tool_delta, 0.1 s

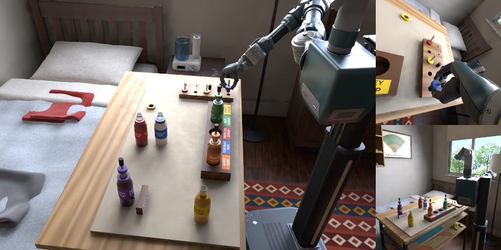R 213 843 1349, 0 100 0, -83 0 56, 23, tips 15 27 124, 24 65 125, 6 65 125, -10 40 62, -21 40 56. Base. Camera 934, 1 63 78, 100 -2 0

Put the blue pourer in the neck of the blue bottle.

R539506468500500497485t501512497i499494498m500493498r500500497l500500499 B500500500
